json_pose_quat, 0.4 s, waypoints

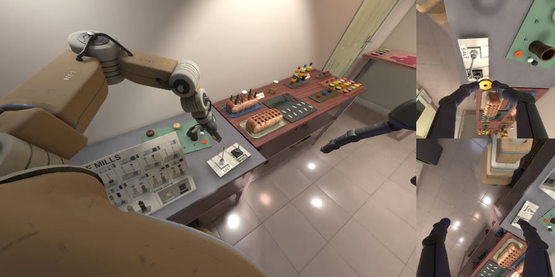R 375 -166 438, 0 0 -100, 0 100 0, 126, tips 0 -74 146, 0 74 147. L 460 225 222, 34 -14 -93, 39 92 1, 20, tips 0 18 146, 0 -18 146. Base. Head 30 48. Camera 84 40 678, 58 33 -75, 50 -87 0
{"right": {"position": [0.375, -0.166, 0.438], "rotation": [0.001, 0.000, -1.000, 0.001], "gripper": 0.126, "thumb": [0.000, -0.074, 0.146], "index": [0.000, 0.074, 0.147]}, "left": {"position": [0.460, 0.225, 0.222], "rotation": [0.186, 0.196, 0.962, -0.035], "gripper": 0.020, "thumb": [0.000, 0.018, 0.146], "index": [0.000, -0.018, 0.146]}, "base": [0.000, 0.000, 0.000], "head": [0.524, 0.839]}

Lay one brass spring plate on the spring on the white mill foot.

{"left": {"position": [0.461, 0.175, 0.194], "rotation": [0.187, 0.196, 0.962, -0.037], "gripper": 0.005, "thumb": [0.000, 0.010, 0.143], "index": [0.000, -0.007, 0.142]}}
